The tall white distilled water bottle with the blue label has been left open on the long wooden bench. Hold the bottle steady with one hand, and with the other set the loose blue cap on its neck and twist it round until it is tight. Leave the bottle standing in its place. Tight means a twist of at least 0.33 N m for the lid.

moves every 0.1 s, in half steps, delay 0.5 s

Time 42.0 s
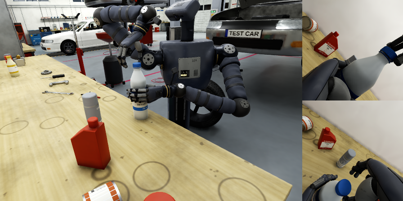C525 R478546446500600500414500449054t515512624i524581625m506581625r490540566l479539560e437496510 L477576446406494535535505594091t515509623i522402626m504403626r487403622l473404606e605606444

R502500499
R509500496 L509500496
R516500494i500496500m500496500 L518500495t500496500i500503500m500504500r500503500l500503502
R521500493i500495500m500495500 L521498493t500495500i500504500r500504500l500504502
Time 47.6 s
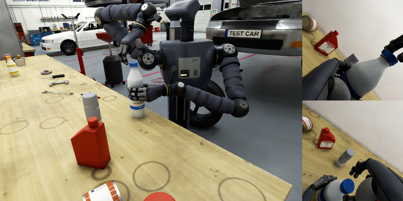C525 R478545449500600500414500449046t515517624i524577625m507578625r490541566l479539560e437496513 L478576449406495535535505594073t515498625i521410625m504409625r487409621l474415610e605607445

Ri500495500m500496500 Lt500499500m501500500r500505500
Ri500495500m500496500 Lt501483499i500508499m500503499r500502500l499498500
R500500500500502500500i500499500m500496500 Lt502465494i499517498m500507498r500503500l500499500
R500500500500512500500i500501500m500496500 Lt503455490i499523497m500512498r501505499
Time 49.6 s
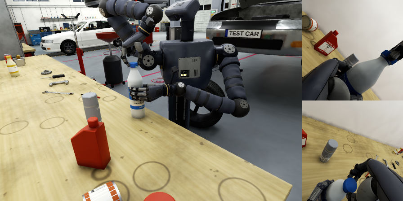C525 R478546449500600500400500500026t509524623i526565625m506565624r490540559l479540553e447487504 L478576449407495535535505593050t515485624i522420625m504421625r487421622l474415610e605607445

Rt515538484i495478491m499482492r500501499l500501499
hold
hold
R501498498500508500500t516539483m501483492e499500489
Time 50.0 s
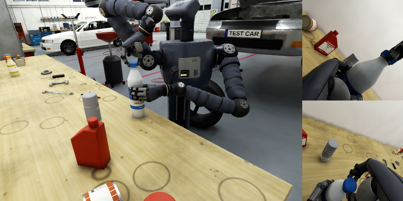C525 R478546449500600500400500500026t510524624i525565625m506565624r490542557l479540552e447487504 L478576449407495535535505593050t515485624i522420625m504421625r487421622l474415610e605607445

R501498498500514500500e499500483
R501498498500512500500
hold
Rt517539483
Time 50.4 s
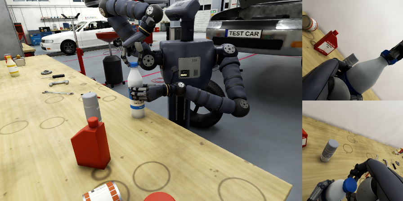C525 R478546449500600500400500500026t510524624i523566625m504564624r490542556l478542551e447487504 L478576450407495536536505593050t515485624i522420625m504421625r487421622l474415610e605607445

hold
hold
R501498498500508500500t518539483i497477491
R501498498500514500500
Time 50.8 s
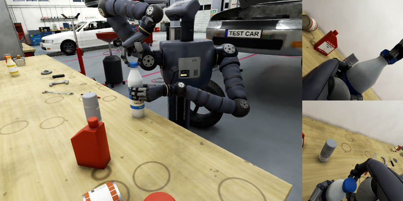C525 R478546449500600500400500505026t511523624i523565625m506564624r490543556l478542551e447487502 L478576449407495536536505593050t516485624i521420625m504421625r487421622l474415610e605607444

Lt501462489i499524495m501513497
hold
hold
R500500500500498500500t514530490i498482494m499488495 Lt500471493i499519497m500509498r500505499l499498499
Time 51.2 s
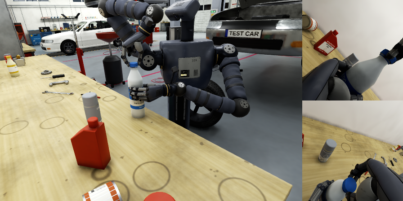C525 R478546449500600500400500506027t511523624i523566625m507564624r490543556l478542551e447486502 L478576450407495536536505593050t516485624i521420625m504421625r487421622l473415610e605607444

R500498500500494500500t505511498i499494498m500496498 L502500499t500490499i500506500m500503500r500502500l500499500
R499486502500496500500t500499500i500501500m500501500 L514500496t500501500i500499500m500499500r500499500
R499472502t500498500i499502500m500502500 L528500489t500502500i500498500m500498500r500498500l500497499e528496496
R503452505498498501500t500498499i499503500m500504500 L549500483t499502500i500497500m500497500r500496500l500496499e552490494
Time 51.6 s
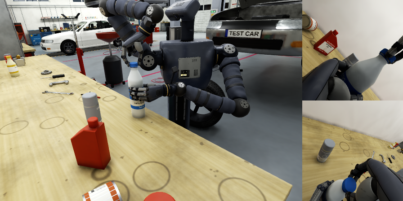C525 R478546448500600500400500510027t512523624i523566625m507564624r490543556l478542551e448486502 L478576449407495536536505593049t517485624i521420625m504421625r487421622l473415610e605607444

R507442512495494503500t500498499i500505500m500505500 L567498478t499502500i500497500m500497500r500496500l500495499e571488498
R510446524490486505500t501492500i500511500m500512501r500500503l500499504 L581494471t499510500i500489500m500488500r500489500l499489496
R512454532485480508500t502485501i501518500m500520501r500499504l500499503 L586488468t498520499i500481499m500480499r500484500l499486494e591486509
R510462536483478510500t502485501i501518500m500520501r500498507l501498506 L577482472t499523497i500481498m500478499r500482500l499489495
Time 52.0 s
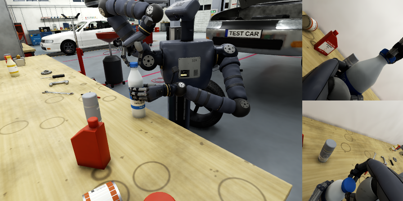C525 R478544449500600500400500506030t513520624i523567626m507564624r490543556l478542551e448486503 L479576449407495535535505593054t517488624i521418626m504419626r487420622l473414610e608606444

R510466536483478510500r500499504l500499503 L563478476t499514498i500489498m500487499l499492496
R510470530485480508500t501496500r500501503l500500503e496516549 L544482484t500505499m500495500r500492499l499494497
R507476525488482507500r500500502l500500502e498514543 L528488489r500495500
R505484518491488504500r500500502e496512528 L514492496t500499500
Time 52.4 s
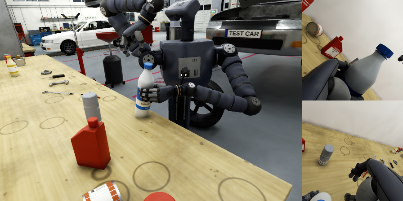C525 R479533452498600494400497498044t513515624i523575626m507573625r490542558l478541553e447487511 L495575443406495535534505594071t516495625i521409626m504411626r487411622l473407608e626603445

R503490511495492503500e496508515
R501494504498496501500r500499501l501500501e498504508 Lt500499500
Rr500499501
R500500500r500499501
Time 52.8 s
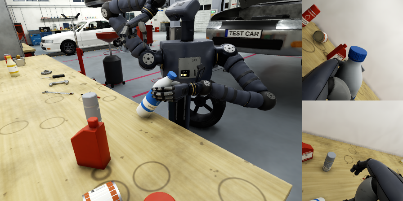C525 R482525459493598481402490483073t515502624i524590626m507590625r490542563l478540557e446491521 L507571439406495535534505594096t515514623i521394624m504393625r487395622l472397603e637598445

Rr500500501
Lt500499500
hold
hold
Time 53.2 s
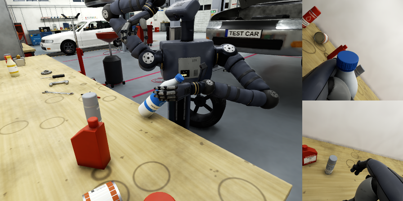C525 R482523461492597476403487478073t515502624i524590626m507590625r490541565l479539559e446492523 L508570438406495535535505594096t515512623i521394624m504393625r487393622l472395602e638597445

R500502500
L498500501
Lt500499500
Lt500498500
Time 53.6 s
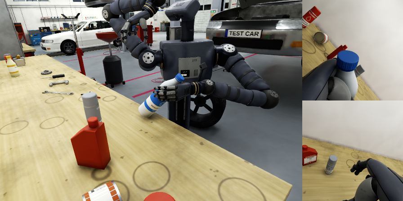C525 R482523461492597476403487478073t515502624i524590626m507590625r490540566l479539559e446492523 L508570438406495535535505594096t515512623i521394624m504393625r487393622l472395602e638597445

Lt500497500
Lt500497501
hold
Lt500496502i500503501m500502500r501502500l500501501
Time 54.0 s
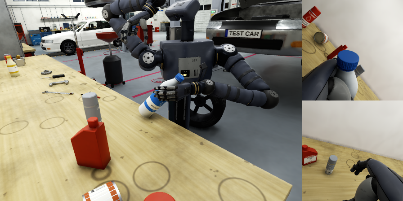C525 R482524461493597476403487478073t515502624i524590626m507590625r490540566l479539559e446492523 L508570438406495535535505594096t515511623i521394624m504393625r487393622l472395602e638597445

L496500501t500494502i500510502m500510500r501510500l500507504
L493498502t500496501m500512500r500512500l500508504
L488496505t499499500m500511500r500510499l501508504
L483494508i500504500m500505500r500503499l500503501
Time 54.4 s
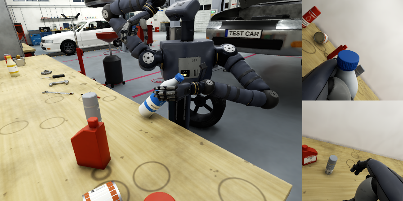C525 R482524461492597476403487479073t515502624i524590626m507590625r490540566l479539559e446492523 L508570438406495535535505594096t515508623i521394624m504393625r487393622l472395602e638597445

L478492510r500502500l500501501
L476490512t500498501i500499500r500504500l500504502
L473492513t500493501i500499500m500501500
L473492513t500488502i500502501m500503500
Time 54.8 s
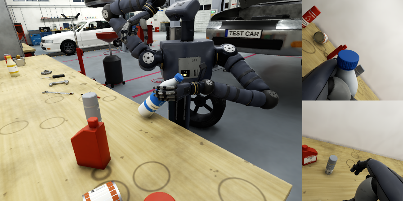C525 R482524461492597476403487479073t515502624i524590626m507590625r490540566l479539559e446492523 L507570439406495535535505594085t515505624i521404626m504405625r488405622l472403606e636598444

L473496513t500488501i500505501
L473498513t500491501m500503500r500501500e469504493
L476500512t500494500i500503500l500501500
L478500510t500496500i500502500m500502500r500502500
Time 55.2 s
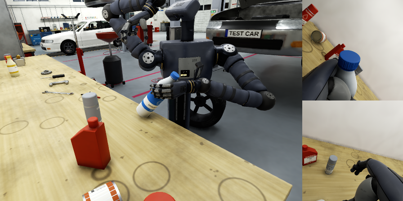C525 R482524461492597476403487479073t515502624i524590626m507590625r490540566l479539559e446492523 L502568441406495535535505594084t515505625i521405626m504407625r488408621l472407608e630599443

L483502508i500502500m500502500r500502500
L488504507t499497500m500502500r500503500l499499500
R498500499 Lt498498500
L496504501t498501499i500499499
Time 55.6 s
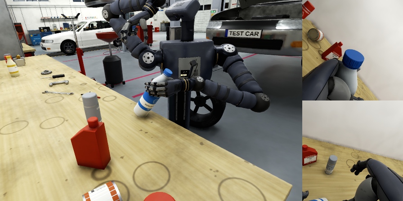C525 R482524461492597476403487479073t515502624i524590626m507590625r490540566l479539559e446492523 L497567444406495535535505594069t515493626i521409627m504410625r488410621l473409609e623599441

Lt498503499r500501500
Lt499504499r500502500
Lt499502500m500502500r500503500
Lt500501500r500503500
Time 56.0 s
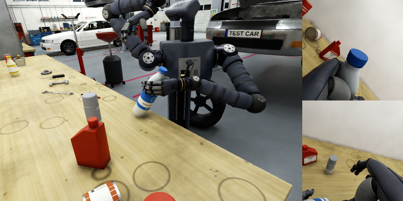C525 R482524461492597476403487479073t515502624i524590626m507590625r490540566l479539559e446492523 L494567445406496535535505594065t517492626i521411627m504412625r488412621l474410609e620600441

hold
L502498501t500501500
hold
hold
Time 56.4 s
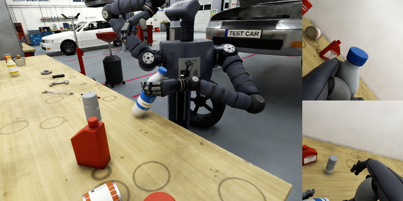C525 R482524461492597476403487479073t515502624i524590626m507590625r490540566l479539559e446492523 L493568445406495535535505594068t515495625i521410626m504413625r488414621l473409609e620601441

L498498501
L493496502m500499500r500499500l500499500
L486494504t500501500i500499500m500496500r500495500l500498499
L483492508t500502500i500498500m500495500r500492500l500497499
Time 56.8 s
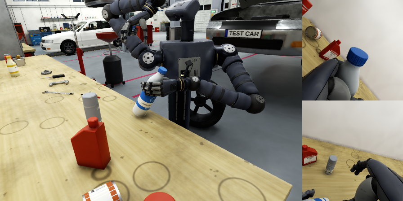C525 R482524460493597476403487479073t515502624i524590626m507590625r490540566l479539559e446492523 L494568445406495535535505594069t515496625i521410626m504414625r488417621l472409609e620601441

L479494508m500495500r500493500
L474494511t500501499
L472498511r500498500
L472500511t500501500i500499500e469500499
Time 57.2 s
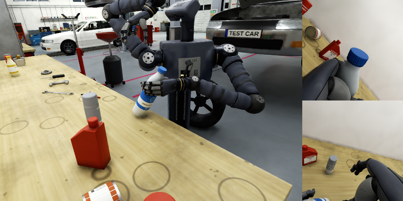C525 R482524460493597476403487479073t515502624i524590626m507590625r490540566l479539559e446492523 L493567445406495535535505594069t515496625i521410626m504414625r488416621l472409609e618601441

L474502511i500500499e471502500
L474506511e472506504
L473508513t500499500
L474508511
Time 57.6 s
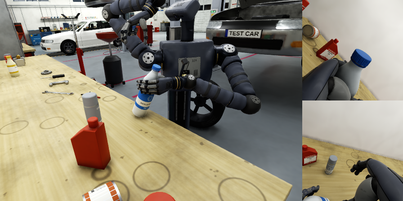C525 R482524461492597476403487479073t515502624i524590626m507590625r490540566l479539559e446492523 L487566447406495535535505594074t515498625i521408626m504408625r488408621l472407608e612601440

L474510511i500500501
L476508510
L479508508
L481508509
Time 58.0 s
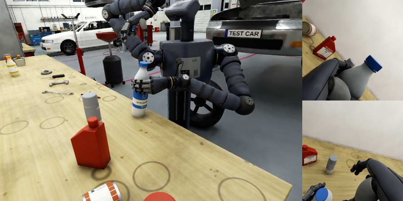C525 R482524460492597476403487479073t515502624i524590626m507590625r490540566l479539559e446492523 L481566450406495535535505594076t515499625i521408625m504408625r488408621l472407608e605602441

L486506506
L490504505
hold
hold
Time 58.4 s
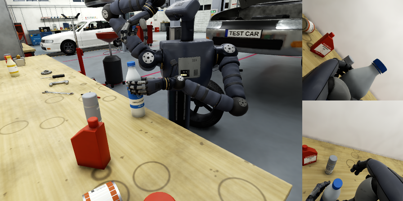C525 R482524461493597476403487479073t515502624i524590626m507590625r490540566l479539559e446492523 L476568452406495535535505594075t515498625i521408626m504408625r488408621l472407608e600605443

hold
hold
hold
L499502498
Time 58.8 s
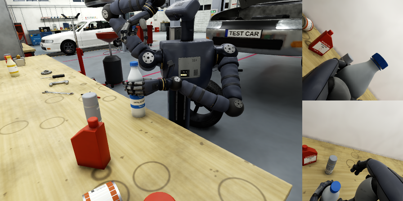C525 R482524461493597476403487479073t515502624i524590626m507590625r490540566l479539559e446492523 L473570454406495535535505594075t515498624i521408626m504408625r488408621l472406608e597606445

hold
hold
hold
Lt499509500i500491500m500491500r500491500l500493497
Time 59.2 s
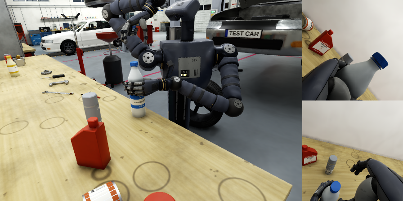C525 R482524461493597476403487479073t515502624i524590626m507590625r490540566l479539559e446492523 L473570454406495535535505594075t515498624i521408626m504408625r488408621l472406608e597606445

Lt499516498i500488499m500485500r500485500l500492496
Lt500517496l500492496
Lt500511496i500494499l500494497
Lt501506497
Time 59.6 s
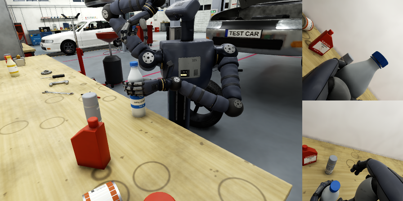C525 R482524461493597476403487479073t515502624i524590626m507590625r490540566l479539559e446492523 L473570453406495535535505594075t515498624i521408626m504408625r488408621l472406608e597606445

hold
Lt501500500
Lt502497501
Lt501495502
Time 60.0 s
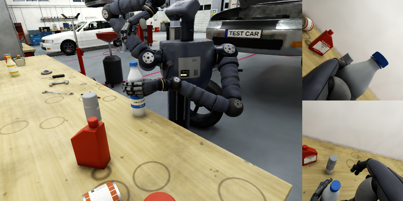C525 R482524461493597476403487479073t515502624i524590626m507590625r490540566l479539559e446492523 L473570453406495535535505594096t515515622i521397625m504394625r488394622l473399604e597606445

Lt502494502
Lt500493502
Lt501494502
Lt501495501
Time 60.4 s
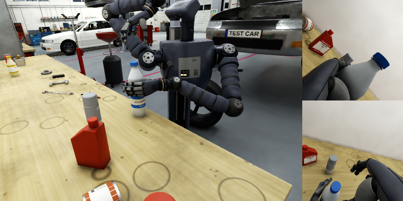C525 R482524461493597476403487479073t515502624i524590626m507590625r490540566l479539559e446492523 L473570453406495535535505594096t516519620i521396625m504394625r488393622l472396602e597606445

hold
hold
Lt499500500
Lt499500500
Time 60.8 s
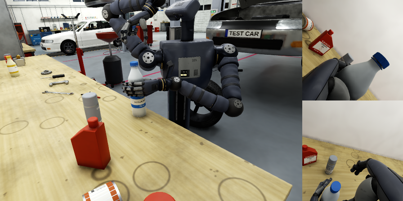C525 R482524461493597476403487479073t515502624i524590626m507590625r490540566l479539559e446492523 L473570453406495535535505594096t517511622i521396625m504394625r488393622l472396602e597606445

Lt499499500
hold
hold
Lt499500500
